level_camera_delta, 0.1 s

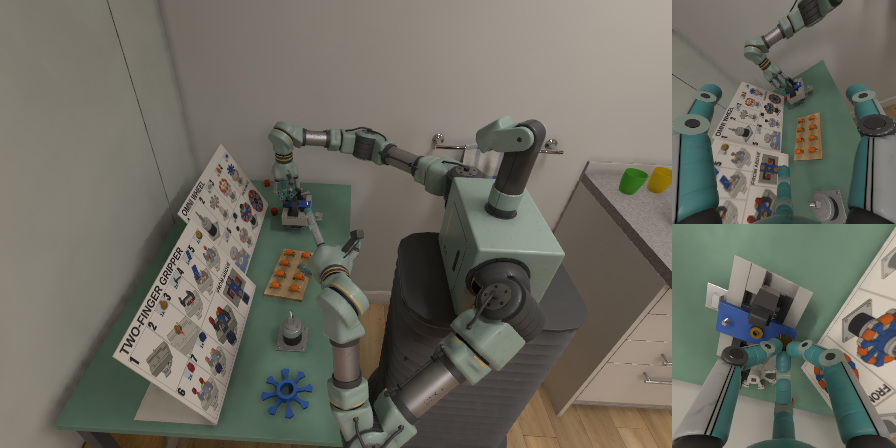R -160 792 1144, -1 100 0, -99 -1 16, 5, tips 0 -11 147, 7 8 146, -8 4 146. L -15 590 671, -17 23 96, 98 14 14, 142, tips 0 82 147, 71 -41 147, -71 -41 147. Base. Camera 1711, 2 62 78, 100 -3 0

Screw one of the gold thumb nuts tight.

R500503501501492499504t500503498i504501502m496503502 L499500500500500500500 B500500500
